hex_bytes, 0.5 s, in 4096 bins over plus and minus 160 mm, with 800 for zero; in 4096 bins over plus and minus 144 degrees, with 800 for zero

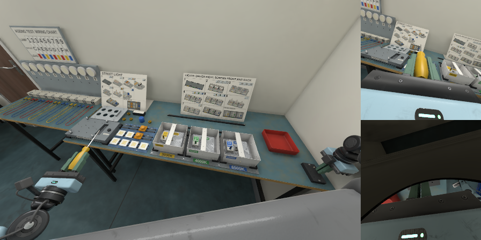R 708 595 280, 0 100 0, -20 0 -98, 5. L -387 417 255, 4 -1 100, 100 0 -4, 26. Base. Head -8 42. Camera 639, 0 67 74, 100 0 0

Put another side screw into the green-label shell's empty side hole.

5A28977267A18226B2FFF800800800800800800FEE800800800800800
